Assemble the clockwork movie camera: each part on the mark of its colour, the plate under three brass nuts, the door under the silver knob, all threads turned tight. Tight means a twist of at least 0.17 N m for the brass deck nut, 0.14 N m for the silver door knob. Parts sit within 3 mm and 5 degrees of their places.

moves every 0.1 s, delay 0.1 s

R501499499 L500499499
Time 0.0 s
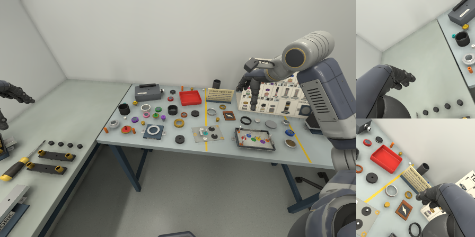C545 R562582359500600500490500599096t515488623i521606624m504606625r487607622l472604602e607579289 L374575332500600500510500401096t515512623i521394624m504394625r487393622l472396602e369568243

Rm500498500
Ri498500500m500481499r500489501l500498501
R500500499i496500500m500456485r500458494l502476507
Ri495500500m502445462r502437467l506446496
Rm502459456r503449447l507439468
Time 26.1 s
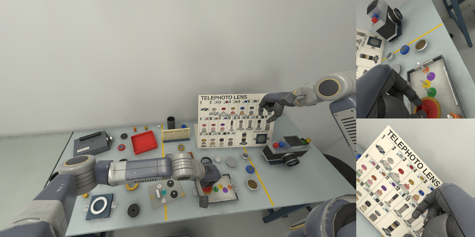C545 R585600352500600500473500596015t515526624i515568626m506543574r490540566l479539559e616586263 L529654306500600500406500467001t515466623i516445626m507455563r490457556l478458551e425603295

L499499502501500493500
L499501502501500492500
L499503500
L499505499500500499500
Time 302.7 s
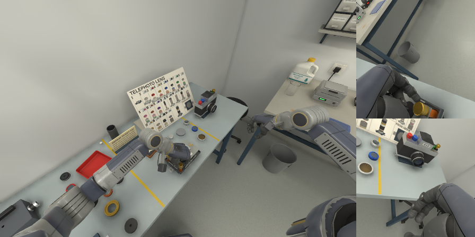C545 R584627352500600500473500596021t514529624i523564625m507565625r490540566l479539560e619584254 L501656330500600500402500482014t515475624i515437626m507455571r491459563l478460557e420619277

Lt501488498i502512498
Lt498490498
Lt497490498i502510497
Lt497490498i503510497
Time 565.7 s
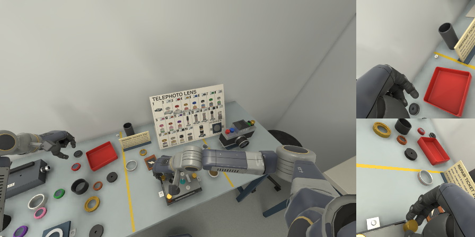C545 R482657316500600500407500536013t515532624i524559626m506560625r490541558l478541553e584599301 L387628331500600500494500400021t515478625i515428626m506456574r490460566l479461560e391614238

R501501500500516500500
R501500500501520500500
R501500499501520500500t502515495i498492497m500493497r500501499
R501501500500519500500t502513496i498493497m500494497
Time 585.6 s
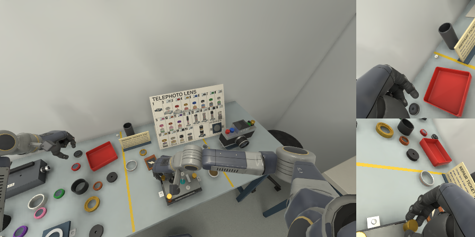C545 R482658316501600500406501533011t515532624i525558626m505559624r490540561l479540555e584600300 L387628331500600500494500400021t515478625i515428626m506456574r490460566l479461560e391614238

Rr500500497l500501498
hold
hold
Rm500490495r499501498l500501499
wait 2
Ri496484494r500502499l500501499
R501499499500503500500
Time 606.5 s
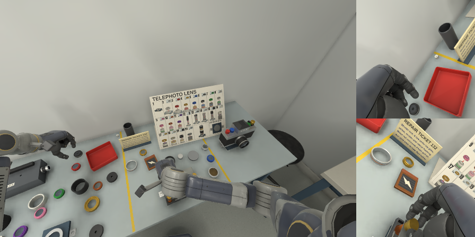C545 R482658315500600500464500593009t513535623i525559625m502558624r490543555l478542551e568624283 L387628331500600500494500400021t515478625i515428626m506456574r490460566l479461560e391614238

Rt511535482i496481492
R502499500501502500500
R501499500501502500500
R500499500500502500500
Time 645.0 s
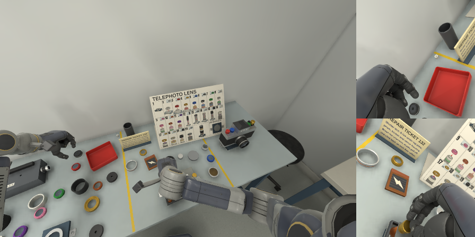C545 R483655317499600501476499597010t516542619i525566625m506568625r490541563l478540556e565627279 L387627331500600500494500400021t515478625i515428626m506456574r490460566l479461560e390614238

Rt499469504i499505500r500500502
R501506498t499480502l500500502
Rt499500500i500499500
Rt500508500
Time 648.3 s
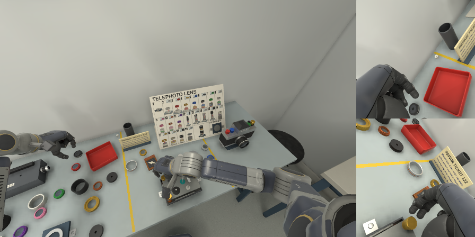C545 R483657316501600500417500555038t515520624i524573625m506573625r490540566l478539560e582613289 L387627331500600500494500400021t515478625i515428626m506456574r490460566l479461560e390614238

R499499498500492501500t500505500i500495500m500496500
R497500498499485501500
R498500499500484500500m500496500e504481518
R500499500500486500500t500503500m500499500l500500499
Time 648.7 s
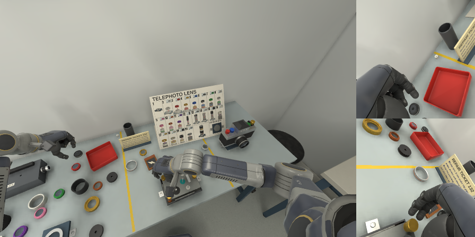C545 R482657316500600500408500540029t515525624i524568625m506570625r490540566l478539560e583608294 L387627331500600500494500400021t515478625i515428626m506456574r490460566l479461560e390614238

R501499499500491500500t501509498i499495499m500496499r500500498l501501498
Rt500502500i500498500m500499500r499500500l501500500
Rt500498500i500501500r500500501
Rt499495501l500500501
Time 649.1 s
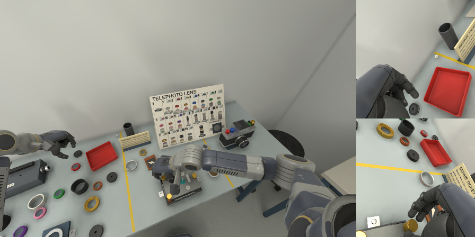C545 R482657315500600500405500533024t515528624i524566625m506568625r490540566l479539559e584605296 L387627331500600500494500400021t515478625i515428626m506456574r490460566l479461560e390614238

Rt507496501
Rt513497500
hold
hold
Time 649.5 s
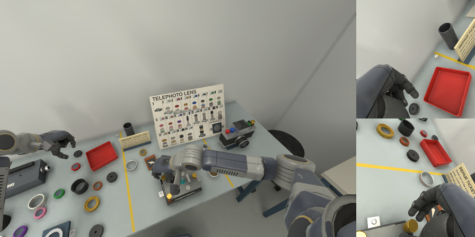C545 R482657315500600500406500533029t526524624i524568625m506568625r490540566l479539560e584605296 L387627331500600500494500400021t515478625i515428626m506456574r490460566l479461560e390614238

Rt502500500
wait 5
Rt493517500i498493500m498492501
Rt495530492i498485495m499485493
Rt497532489i498485495m499485493
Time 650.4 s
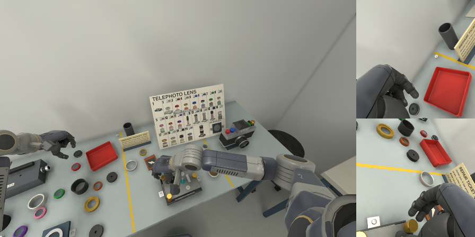C545 R482657315500600500406500533018t524532625i523564625m505564625r490540566l479539560e584605296 L387627331500600500494500400021t515478625i515428626m506456574r490460566l479461560e390614238

Rt501535482i498485494m500486492
Rt498535479i498485494m500486492
Rt494531474i498486493m501487492
R503500499500500500500t497522484i499485494m502489493
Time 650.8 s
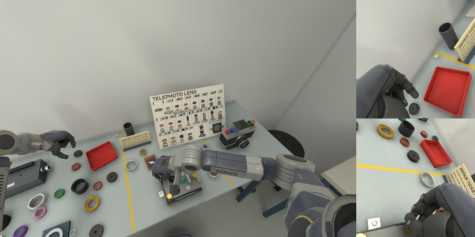C545 R481657315500600500406500533000t528555616i521560623m503557621r490540566l479539560e584605296 L387627331500600500494500400021t515478625i515428626m506456574r490460566l479461560e391614238

Rt499514492i500485494m502490494
R503500496t501509495i501485494m501491494
R502500495t500508496i500485494
hold
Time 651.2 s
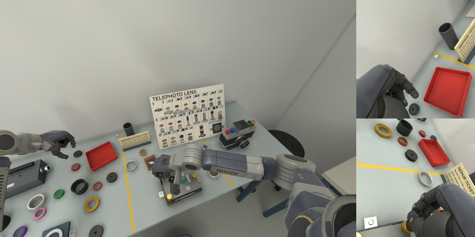C545 R482657316499600500406499533000t526557615i522563624m505549617r490540566l479539560e584605296 L387627331500600500494500400021t515478625i515428626m506456574r490460566l479461560e391614237

Rm500496497
R502500499t493489505i501503502m501518511
R501498501t489468508i502507502m501524513
R501496501m501519509
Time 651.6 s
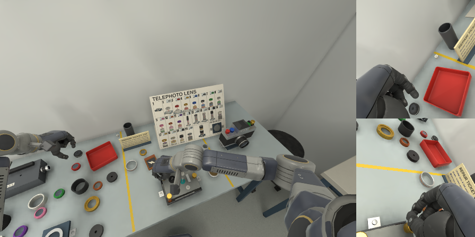C545 R481657315499600500405499533000t526555617i522564625m505550617r490540566l479539560e584605297 L387627331500600500494500400021t515478625i515428626m506456574r490460566l479461560e390614238

Rt489468507i501504501m501519507
Rt492475504m501508502
Rt495485503m500503501
Rt500500501m500498500
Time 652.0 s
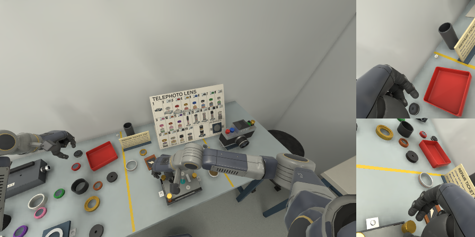C545 R482656316500600500406500533034t514521624i524569626m506570626r490540566l479539560e584605296 L387627331500600500494500400021t515478625i515428626m506456574r490460566l479461560e390614238

Rt502506500
hold
hold
hold
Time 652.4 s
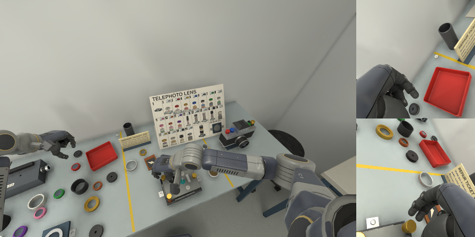C545 R481656316500600500406500533029t515525625i524569626m506568626r490540566l479539560e584605297 L387627331500600500494500400021t515478625i515428626m506456574r490460566l479461560e390614238

hold
hold
R501502499
R501504499
hold
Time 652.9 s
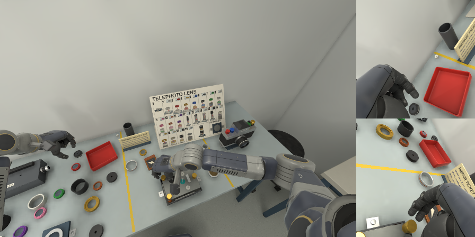C545 R481657316500600500406500533029t515525625i524569626m506568626r490540566l479539560e584605296 L387627331500600500494500400021t515478625i515428626m506456574r490460566l479461560e390614238

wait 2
Rt500506500i500493500m500494500
hold
Ri500493500m500494500
Rt500505500i500493500m500494500
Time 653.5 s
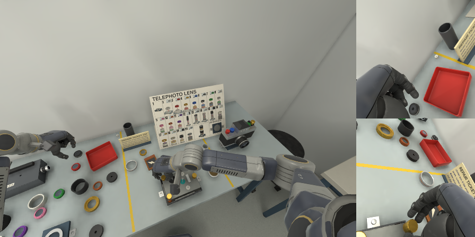C545 R481657316500600500406500533019t515529625i524563626m506563626r490540566l479539560e584605296 L387627331500600500494500400021t515478625i515428626m506456574r490460566l479461560e390614238

Rt500501500i500493500m500494500
Rt500502499i500497499m500499499
Rt501516494i498491496m500493496r500500498l500500499
Rt503531487i497485493m499487492r500500497l500500497
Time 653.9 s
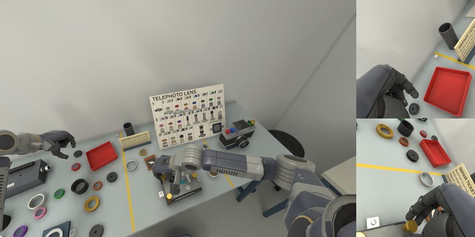C545 R481657316500600500406500533015t515529625i524559627m506560626r490540566l479539560e584605296 L387627331500600500494500400021t515478625i515428626m506456574r490460566l479461560e390614238

Rt505539481i496480491m499482491l501500497
Rr500500497
Rr500500497l501501497
Rm497482491
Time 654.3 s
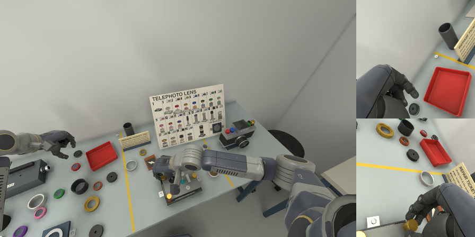C545 R482658316500600500406500533011t515533624i526558626m508559625r490540563l479539557e584605296 L387627331500600500494500400021t515478625i515428626m506456574r490460566l479461560e390614238

Rr500500497l500500498
Rr500500497l500500498
hold
hold
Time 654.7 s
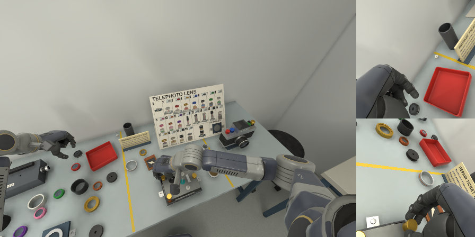C545 R482657316500600500406500533011t516532624i526558626m509559625r490540559l479540554e584605296 L387627331500600500494500400021t515478625i515428626m506456574r490460566l479461560e390614238

Rt505537482r500501498l500501498
hold
hold
Rr499501499l500501499
hold
hold
Rt506537482r500502499
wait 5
R501499498500504500500
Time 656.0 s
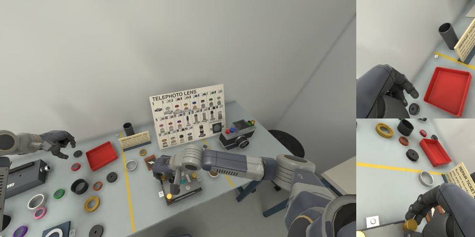C545 R482657316500600500406500533012t516532624i526559626m509559625r490543556l478542551e584605296 L387627331500600500494500400021t515478625i515428626m506456574r490460566l479461560e390614238

R501499498500511500500
R501499499500516500500
R501499500500518500500
R502499500500519500500
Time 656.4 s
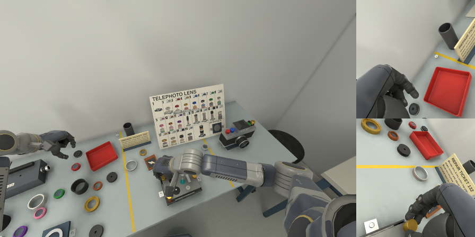C545 R482657316500600500414500552011t513533624i526558625m509560625r490543556l478542551e582612291 L387627331500600500494500400021t515478625i515428626m506456574r490460566l479461560e390614238

R503499501500519500500t510537482m496481490e491515488
R503498502500515500500
Rt513537482m495479489
R503499501501502500500
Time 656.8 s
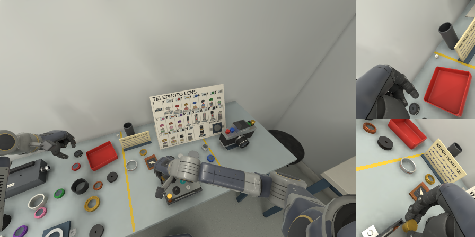C545 R482657316499600499427500568011t511533624i526557625m508560625r490543556l478542551e580617287 L387627331500600500494500400021t515478625i515428626m506456574r490460566l479461560e391614238

hold
Rt513536481i493478490m502492495
Rt518533482i494485495m503499500
Rt517532482i495483494m501508505
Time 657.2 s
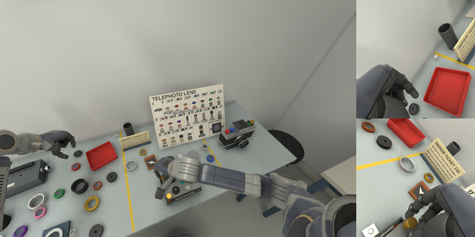C545 R482657316499600500427500568002t515536623i526562627m504545618r490543556l478542551e579617287 L387627331500600500494500400021t515478625i515428626m506456574r490460566l479461560e390614239

Ri495479492m501509505
Rt508530484
Rt499508497i495483494m501512506
Rt499511493i497483494
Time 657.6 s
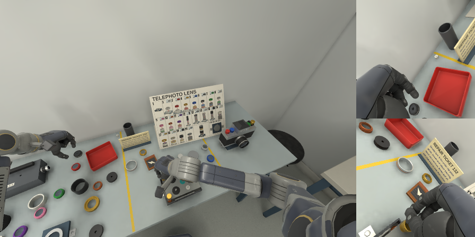C545 R482657317499600500427499569000t533558613i524559626m506551621r490543556l478542551e580617287 L387628331500600500494500400021t515478625i515428626m506456574r490460566l479461560e391614238

Rt497511492i498487495m500494497
hold
R502500497t496511492
Rm499499499
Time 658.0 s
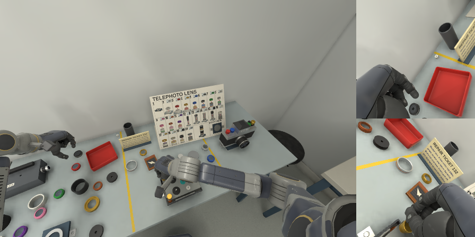C545 R482657317499600501427499569000t533560612i524560626m506546619r490543556l478542551e579617287 L387627331500600500494500400021t515478625i515428626m506456574r490460566l479461560e391614238

Ri497486495m500504503
Ri497485494m500506503
Rm500505503
R502499497t499505497i499492498m500502502
R502497497t501499500i500501500m500499499
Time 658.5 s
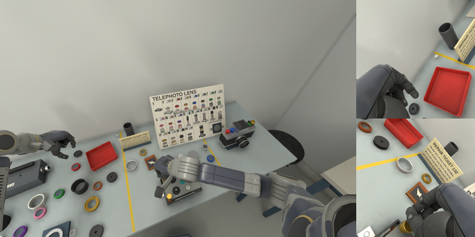C545 R482657317499600500427499569000t532560612i523560626m505549620r490543556l478542551e579617287 L387627331500600500494500400021t515478625i515428626m506456574r490460566l479461560e391614238

R501496497t501497501i500502500m500500499
Rt500496501i500503500m500501499
Rt500496501i500503499m500504500
Rt496487505i500507499m500511502r500499502l500499501
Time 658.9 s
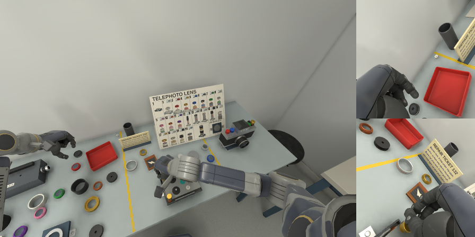C545 R482656316500600500427500568000t533556613i523564626m505550619r490543556l478542551e579616287 L387627331500600500494500400021t515478625i515428626m506456574r490460566l479461560e390614238

Rt490479509m500514504r500496503l501497503
Rt487477509i500503500m501513504r500499505l500499504
Rt488482507m501509504r500499504l500499503
Rt490482505m501505502r500502505l501500506
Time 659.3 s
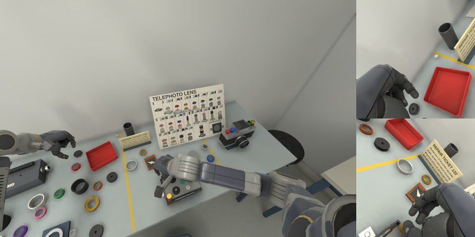C545 R482655317499600500427499568014t522538621i523569625m506565624r490541560l478540554e579616288 L387627331500600500494500400021t515478625i515428626m506456574r490460566l479461560e391614238

R502502499500496499500t490482504m500503501r500499505
R500501499500490500500t495491501r500499504
R500501499500486500500t499499500l500500501
R500504498500484500500t501503500r500500501
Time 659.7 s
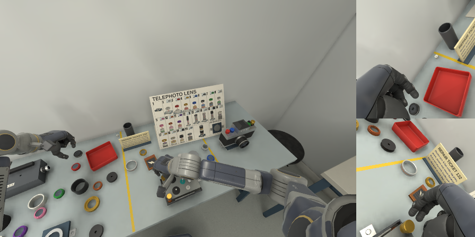C545 R482656316500600500419500558031t514522624i523568625m506568625r490540565l479539559e581613290 L387627331500600500494500400021t515478625i515428626m506456574r490460566l479461560e390614238

R500504498500488500500
R501501499500494501500t501502500
hold
R501499499500500500500
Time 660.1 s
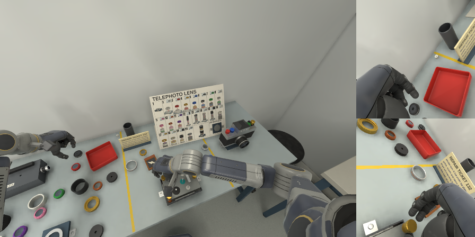C545 R482657316499600500412500548028t515525624i523568625m506568625r490540566l479539559e583610292 L387627331500600500494500400021t515478625i515428626m506456574r490460566l479461560e390614238

hold
hold
Rt500505500i501496500m500496500
R501499498
Rt500505500i500496500
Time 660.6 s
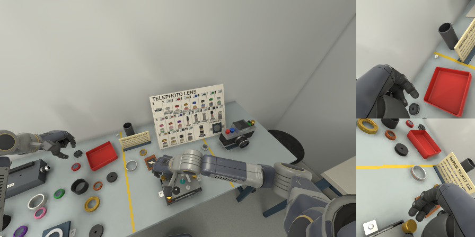C545 R482657316500600500413500548024t515528624i524566625m506566625r490540566l479539559e582611292 L387627331500600500494500400021t515478625i515428626m506456574r490460566l479461560e390614238

Rt500504500i500496500m500496500
Rt500499500i500496500m500496500
R500500499i500496500m500496500
Ri500495500m500496500
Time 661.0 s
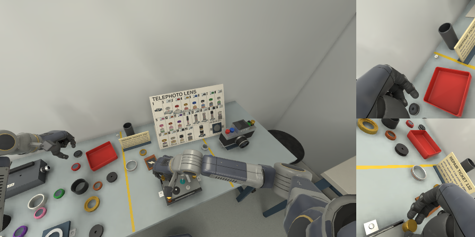C545 R482657316500600500413500548017t515529625i524562625m506561625r490540566l479539559e582611292 L387627331500600500494500400021t515478625i515428626m506456574r490460566l479461560e390614238

Ri500501500m500496500
Rt501505499i499499500m500499500
Rt501512497i499496498m500497498r500500498l500500498
Rt501514496i499494498m500496497r500500497
Rt501510497i499495498m500496498l501500497
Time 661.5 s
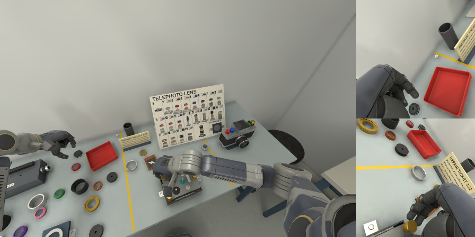C545 R481657316500600500413500548014t515530624i524560625m506559625r490540565l479539558e582611292 L387627331500600500494500400021t515478625i515428626m506456574r490460566l479461560e390614238

Rt501511497i499495498m500495498r500500497
Rr500500497l501501498
Ri499494498l500500498
Rt501512497r500500497l500500498
Rl500500498
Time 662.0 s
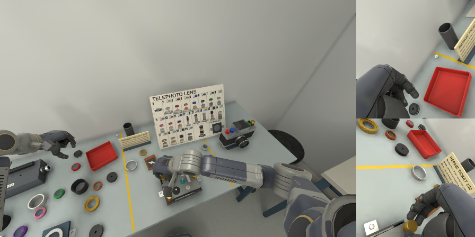C545 R481657316500600500413500548014t515531624i524560625m506559625r490540560l479540554e582611292 L387627331500600500494500400021t515478625i515428626m506456574r490460566l479461560e390614238

Rt501513497r500501497l500501498
Rl500501498
Rt501513496m500494497l500501498
Rr499501499
Rt502514496i499493498l500501499
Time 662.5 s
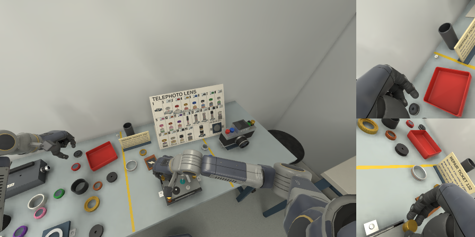C545 R481657316500600500413500548014t515531624i524560625m507559624r490542556l478542551e582611292 L387627331500600500494500400021t515478625i515428626m506456574r490460566l479461560e390614238

Rr500501499
Rr500501499
Rt501515495
R501500499m499493497r500501499
R501501498t502516495
R501503499i498492497
R500503499
R501503499
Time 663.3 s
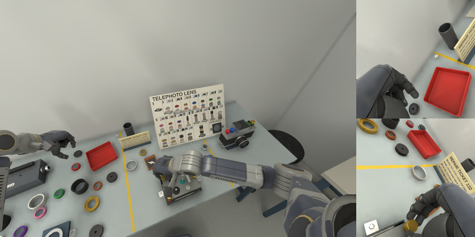C545 R481657316500600500412500548013t515531624i524560625m506559624r490543556l478542551e582611292 L387627331500600500494500400021t515478625i515428626m506456574r490460566l479461560e390614238

R501503499
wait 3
R501504499
R501505499
R501506499
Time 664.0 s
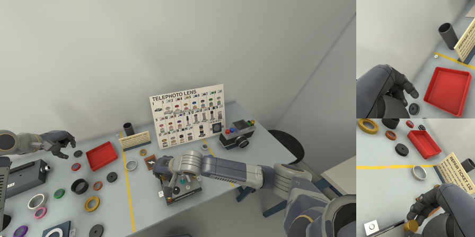C545 R481658316499600500412499548013t515531624i523559625m506559624r490543556l478542551e582611292 L387627331500600500494500400021t515478625i515428626m506456574r490460566l479461560e390614238

R501507499
hold
Rt501516495i499494498m500494498
hold
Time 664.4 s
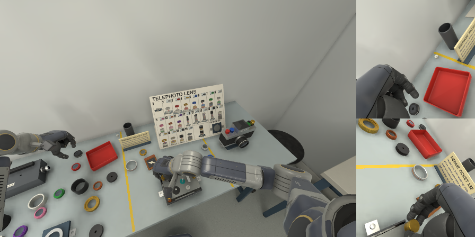C545 R481659316499600500412499548013t515531624i523559624m506559624r490543556l478542551e582611291 L387627331500600500494500400021t515478625i515428626m506456574r490460566l479461560e390614239

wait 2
Rt500511497i499495499m500495498
Rt500504499i500498499m500498499
Rt500499500i500501500m500501500
Rt500498500i500502500m500502500
Rt500496500i500504500m500504500
